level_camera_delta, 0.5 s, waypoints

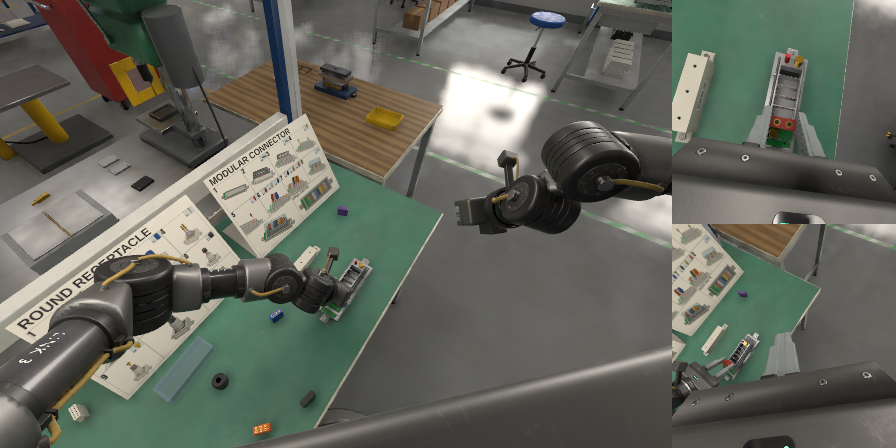R 272 486 415, -11 79 61, 98 0 18, 0. L 12 747 372, 31 83 47, 82 1 -57, 33. Base. Head -11 52. Camera 829, 0 79 62, 100 0 0

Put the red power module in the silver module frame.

R500500501 L500521501500500500467 B500500500
